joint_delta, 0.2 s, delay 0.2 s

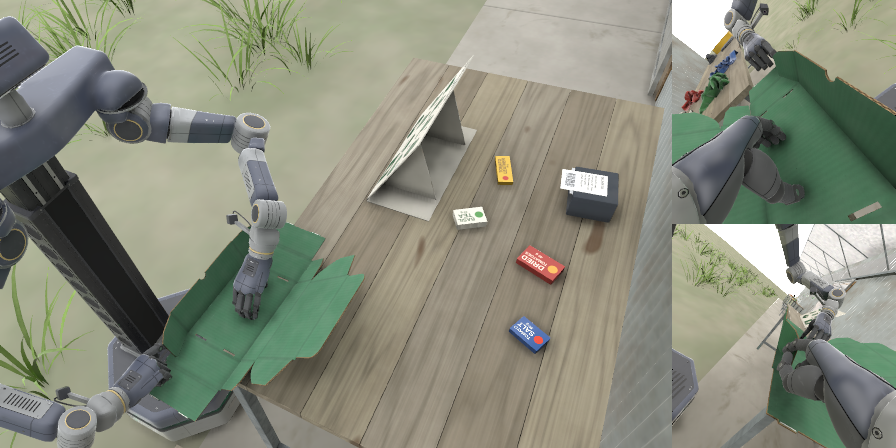R joints 79 67 -108 84 134 -69 -100, 379 -216 830, 1 42 -91, 2 91 42, 0, tips 33 78 94, 29 109 121, 5 40 64, -10 38 59, -22 37 55. L joints 35 65 -87 81 94 -65 -56, 469 44 837, 1 0 -100, 6 100 0, 74, tips 15 -2 124, 21 -91 125, 4 -92 124, -13 -95 121, -28 -96 107. Torso joints 551. Base. Camera 1052 -436 1922, -35 54 -76, 89 45 -9

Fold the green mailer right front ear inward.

R326524553431516478523500t500500500i500500500m500500500r500500500l500500500 L497494490491492501496503t499501500i500498500m500499501r500500500l500500500 T499 B500500500
